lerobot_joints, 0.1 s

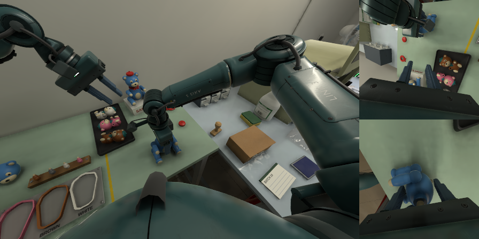R joints 102 11 -112 102 -83 69 -22, 391 7 37, 2 -1 -100, 94 34 1, 73. L joints 106 52 -89 104 -67 74 -113, 467 144 228, 13 -46 -88, -22 85 -48, 33. Torso joints 321. Base. Camera 109 -13 451, 70 -12 -71, -17 -99 0
{"right_j1.pos": 101.8, "right_j2.pos": 10.8, "right_j3.pos": -111.9, "right_j4.pos": 101.6, "right_j5.pos": -83.1, "right_j6.pos": 69.5, "right_j7.pos": -22.1, "right_grip.pos": 67, "left_j1.pos": 105.6, "left_j2.pos": 52.4, "left_j3.pos": -88.9, "left_j4.pos": 103.9, "left_j5.pos": -66.8, "left_j6.pos": 74.2, "left_j7.pos": -113.1, "left_grip.pos": 30, "t1.pos": 320.8, "forward.pos": 0.0, "left.pos": 0.0, "turn_left.pos": 0.0}

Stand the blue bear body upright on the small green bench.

{"right_j1.pos": 101.8, "right_j2.pos": 10.7, "right_j3.pos": -111.9, "right_j4.pos": 101.6, "right_j5.pos": -83.1, "right_j6.pos": 69.5, "right_j7.pos": -22.1, "right_grip.pos": 71, "left_j1.pos": 105.6, "left_j2.pos": 52.4, "left_j3.pos": -88.9, "left_j4.pos": 103.9, "left_j5.pos": -66.8, "left_j6.pos": 74.2, "left_j7.pos": -113.1, "left_grip.pos": 30, "t1.pos": 320.8, "forward.pos": -0.2, "left.pos": -0.1, "turn_left.pos": 0.0}
